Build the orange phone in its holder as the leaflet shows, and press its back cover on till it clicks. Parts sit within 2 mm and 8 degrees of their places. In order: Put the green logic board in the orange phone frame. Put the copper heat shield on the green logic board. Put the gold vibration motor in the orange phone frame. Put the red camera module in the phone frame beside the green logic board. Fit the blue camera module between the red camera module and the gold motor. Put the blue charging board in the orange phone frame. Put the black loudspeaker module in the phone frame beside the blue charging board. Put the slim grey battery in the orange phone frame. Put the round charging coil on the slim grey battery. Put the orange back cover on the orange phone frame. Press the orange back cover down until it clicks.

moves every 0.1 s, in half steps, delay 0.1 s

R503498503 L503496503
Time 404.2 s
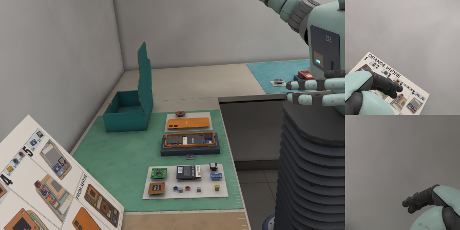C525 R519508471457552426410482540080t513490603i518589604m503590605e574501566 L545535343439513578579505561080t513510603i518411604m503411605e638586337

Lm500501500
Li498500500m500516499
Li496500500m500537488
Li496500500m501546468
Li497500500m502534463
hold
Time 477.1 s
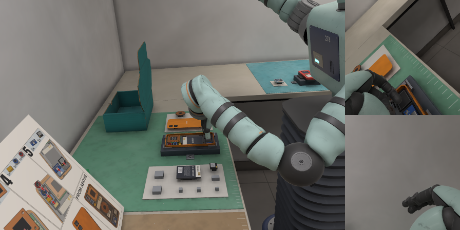C525 R519507472457552426410483540080t513490603i518589604m503590605e574501566 L517610438508599491496491400021t513484591i514437591m505464562e560591373

hold
hold
L502496499
hold
L502494496501496502500t500499500i500501500
L502492490500486503500t500496499i500503499m500500499
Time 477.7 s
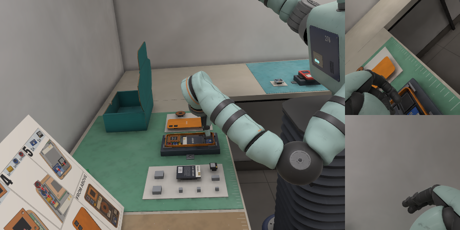C525 R519507472457552426410483540080t513490603i518589604m503590605e574501566 L518608438508599491497491400021t513484591i514437591m505463562e559590373

L502490480500472503500t500497500i500502500m499500500
L501492470499456506500t500499500m500500499
L502494462499444508500t500497499i500503499m500500498e539520468
L503494456501436507500t500501500i500501500m500500501e546522467
L504496455501432507500t500499500i500503500m501500500e547518469
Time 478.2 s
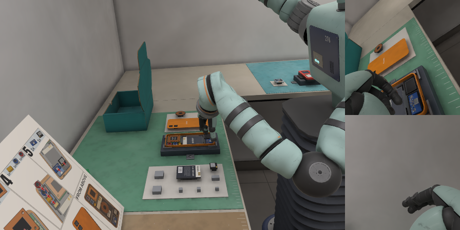C525 R519508472457552426410483540080t513490603i518589604m503590605e574501566 L517607431506600493535492407015t514480590i514441591m505463561e565593366

L504500455501432507500t501501500i500499501m500500501e545518473
L503500453501432507500e542516478
L503502453501430507500e537516485
L503504456501432504500e532516492
L502506459501436504500e527516498
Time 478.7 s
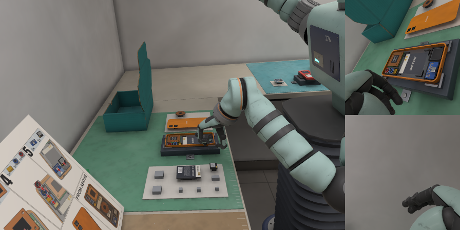C525 R519508472457552426410483540080t513490603i518589604m503590605e574501566 L518607418502600498586497449017t514481590i514440592m505463562e577598359

L502506462501442504500e524516504
L503510469503452503500
L502512477501464502500
L501512486501476502500
L502510493500488500500
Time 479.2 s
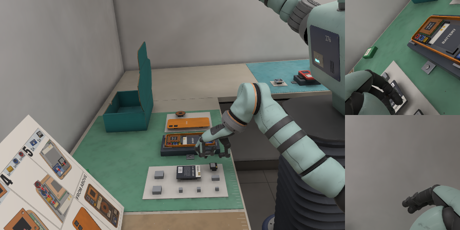C525 R519507472457552426410483540080t513490603i518589604m503590605e574501566 L517610409500600500600500492017t514481590i514440592m505463562e584602359

L503504497
hold
L503496500498500501500
hold
hold
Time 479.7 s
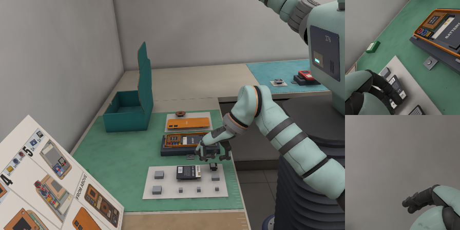C525 R519507472457552426410483540080t513490603i518589604m503590605e574501566 L518612409500600500600500496017t514481590i514440592m505463562e586603360

L501504502
L500510503503500500500
L501514502
L503516500
L503512500
